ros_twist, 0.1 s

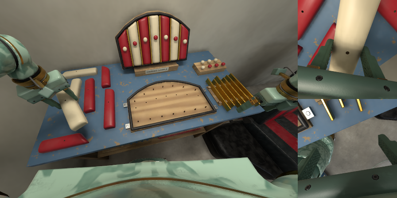R 333 -459 104, 1 -1 -100, -1 -100 1, 110. L 387 313 143, 2 0 -100, -60 80 -1, 52. Base. Head -3 57. Camera 165 -4 482, 54 -3 -84, -5 -100 0

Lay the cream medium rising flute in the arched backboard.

right_twist: {linear: {x: 0.000, y: 0.000, z: 0.000}, angular: {x: 0.00, y: 0.00, z: 0.00}}
right_gripper: {position: 0.110}
left_twist: {linear: {x: 0.001, y: -0.005, z: 0.004}, angular: {x: 0.00, y: -0.01, z: -0.04}}
left_gripper: {position: 0.041}
cmd_vel: {linear: {x: 0.000, y: 0.000}, angular: {z: 0.00}}
head: {pan: 0.00, tilt: 0.00}
